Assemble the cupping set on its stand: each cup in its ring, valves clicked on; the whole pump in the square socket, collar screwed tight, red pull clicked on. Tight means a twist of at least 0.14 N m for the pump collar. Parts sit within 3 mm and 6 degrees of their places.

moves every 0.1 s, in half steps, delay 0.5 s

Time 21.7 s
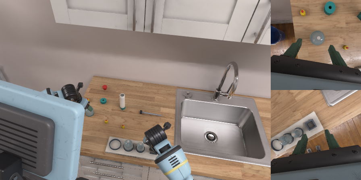C545 R534731380514595528589500455051e560704300 L432742453517593533589500454078e357702396

L512548517
R500500500 L507534511
L503516506
L500504502
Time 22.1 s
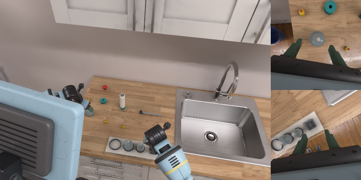C545 R534731380514595528589500455051e560704300 L434748454517593533589500454078e360705395

hold
L500500500500500500471
hold
hold
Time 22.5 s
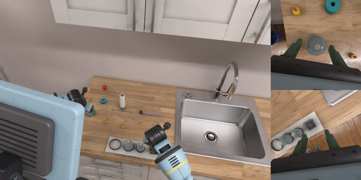C545 R534731380514595528589500455051e560704300 L436756457517592534589500454078e363708395

hold
hold
hold
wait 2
L500498500
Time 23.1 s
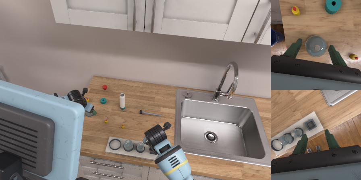C545 R534731380514595528589500455051e560704300 L436757457517592534589500454078e363708395

L503482494500502500492
L510466485500504500500
L522462465500506500500
L534468446500510500500
L546472430500516500500
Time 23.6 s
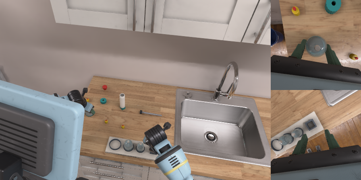C545 R534731380514595528589500455051e560704300 L436757457517592534589500454055e363708395

L553476419498520500500
L557484413498522500500
L557492413498522500500
L557498413500524500500
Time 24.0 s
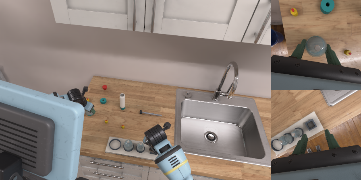C545 R534731380514595528589500455051e560704300 L440750452519592534587500451055e363706395

L558500411500524500500
L558502411498522500500
L556502411498522500500
L553502416500520500500
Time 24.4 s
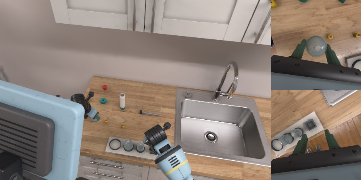C545 R534731380514595528589500455051e560704300 L451746434523592530579500438055e366706395

L550500422500516500500
L541500437500512500500
L529500454500508500500
L513500476
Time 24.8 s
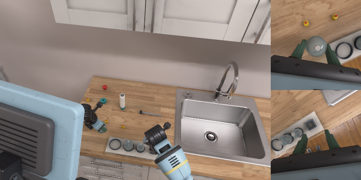C545 R534731380514595528589500455051e560704300 L463746415528592526567500426055e373708394

L503500494
hold
hold
L516500502
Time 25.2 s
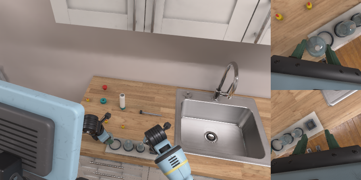C545 R534731380514595528589500455051e560704300 L473746399531592523558500419055e381708392

L531504505
L531510507
L523516505
L510520503
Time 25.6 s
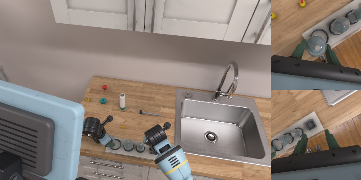C545 R534731380514595528589500455051e560704300 L474746398531592522558500418055e381709392

L504522500
L500524500
L500520500
L500512500
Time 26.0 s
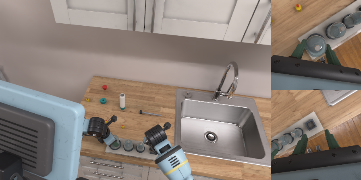C545 R534731380514595528589500455051e560704300 L480748399531593522558500418055e387709390

hold
hold
L500500500
hold
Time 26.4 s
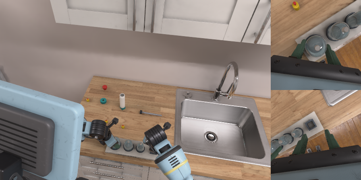C545 R534731380514595528589500455051e560704300 L480753399531592522558500418055e387711390

hold
hold
L500500500500500500514
L500500500500500500513
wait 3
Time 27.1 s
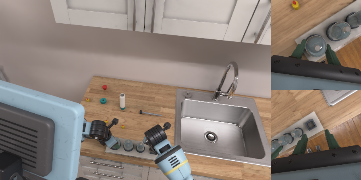C545 R534731380514595528589500455051e560704300 L480753399531592522558500418055e387711390

L498486500
L496466502
L491442511500498500500
L484426522500494500500
L478424537500488500500
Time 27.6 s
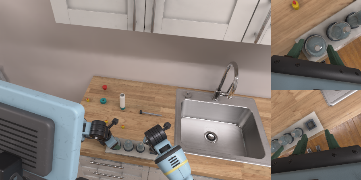C545 R534731380514595528589500455051e560704300 L480753399531592522558500418068e387711390

L473434549498486500473
L469466562498484500500
L464500571500484500500
L460528577500484500500
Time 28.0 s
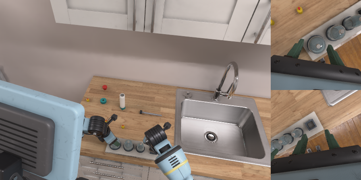C545 R534731380514595528589500455051e560704300 L478741401531592523559500420068e386705392

L459544579500484500500
L460548575502486500500
L463546569502488500500
L468538558500492500500
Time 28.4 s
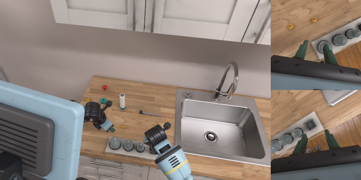C545 R534731380514595528589500455051e560704300 L472733414528592526568500427041e382700394

L477526543500494500500
L489514523
hold
hold
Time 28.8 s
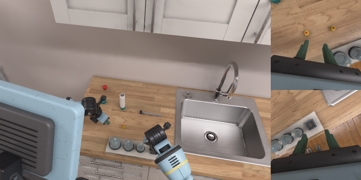C545 R534731380514595528589500455051e560704300 L463743430525592529576500435041e376704394

L500500500
hold
L504514504
L509530507
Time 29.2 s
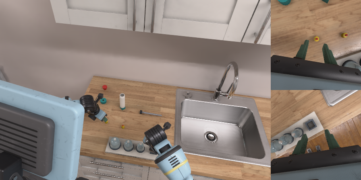C545 R534731380514595528589500455051e560704300 L460747436524593529577500437041e375705394

L513542509500500502500
L515546510
L511542511
L507532509
L505516507
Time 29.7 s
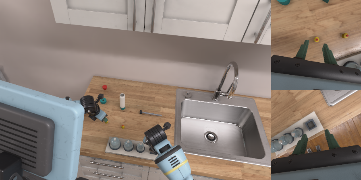C545 R534731380514595528589500455051e560704300 L461749437524593529577500437041e375706394

L502506502
hold
L500502500500498500468
hold
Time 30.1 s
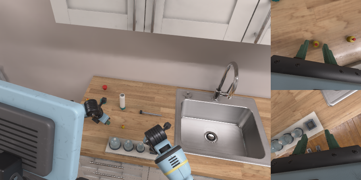C545 R534731380514595528589500455051e560704300 L464758439523593529577500437041e380709392

hold
hold
L498500500
L501486494500502500500
L505468487
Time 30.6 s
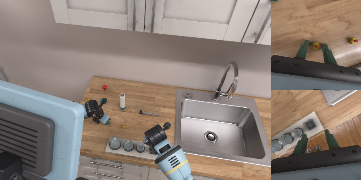C545 R534731380514595528589500455051e560704300 L464760439524593529578500437027e381710392

L509460469502506500500
L512462446500510500500
L518464428498512500500
L523458417498516500500
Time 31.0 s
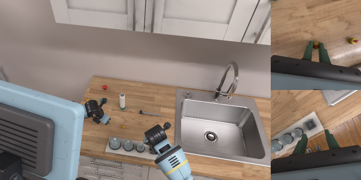C545 R534731380514595528589500455051e560704300 L464760439523593529578500437017e381710392

L522456411500518500500
L522456411500520500500
L520458413498518500500
L521462419498516500500
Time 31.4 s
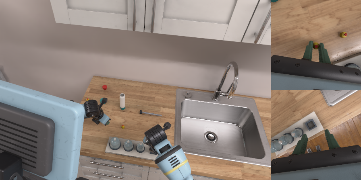C545 R534731380514595528589500455051e560704300 L466752432525592529575501434017e379708393

L517470434498512502500
L513476452500508502500
L507486473500504500500
hold
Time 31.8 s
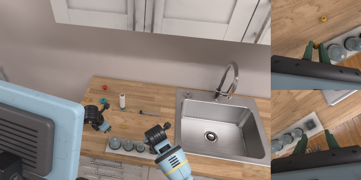C545 R534731380514595528589500455051e560704300 L470743414529592526566501425017e379706393

hold
hold
L518504502
L536508502
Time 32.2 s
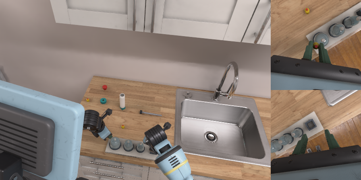C545 R534731380514595528589500455051e560704300 L473736399530593523559501419017e382703393

L534516502
L522522502
L508524501
L502522502
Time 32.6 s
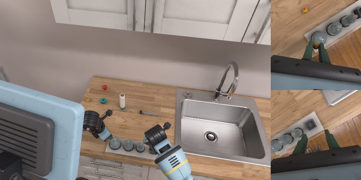C545 R534731380514595528589500455051e560704300 L474735398530593522558500419017e384703393

L500522502
L500522500
hold
hold
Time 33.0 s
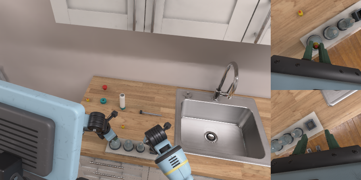C545 R534731380514595528589500455051e560704300 L480739398530593522558500419017e388704391

L500506500
L500502500
hold
L500500500
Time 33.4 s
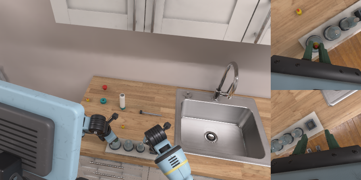C545 R534731380514595528589500455051e560704300 L480742399531592522558500419017e388706391

hold
hold
L500500500500500500515
L500500500500500500513
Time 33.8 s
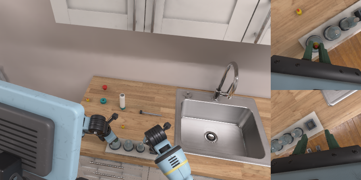C545 R534731380514595528589500455051e560704300 L480742399531593522558500419017e388706391

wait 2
L498490498
L498468496
L488446487
L474434469498502502500
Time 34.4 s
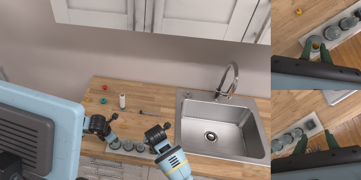C545 R534731380514595528589500455051e560704300 L480742399531593522558500419032e388706391

L463430454496504504500
L456434447494506505500
L458444448496504504500
L467458461498502504500
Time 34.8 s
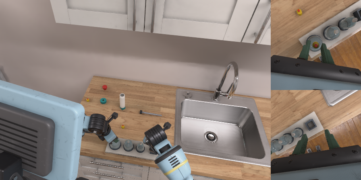C545 R534731380514595528589500455051e560704300 L480739398531593522558500419030e388704391

L481474474498502502500e493478505
Le494484503
hold
hold
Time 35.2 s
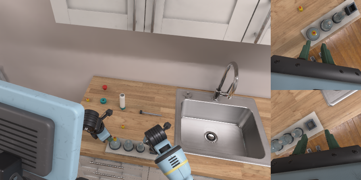C545 R534731380514595528589500455051e560704300 L473725390529594520556500417030e385698393

hold
B503498499
B511494495
B522487489
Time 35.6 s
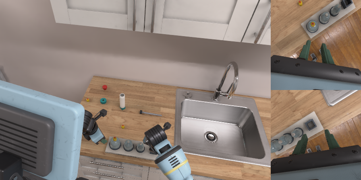C545 R534731380514595528589500455051e560704300 L468718384528594519555500416030e383693394

B533480483
B542474479
L504502504 B548470476
B551468474
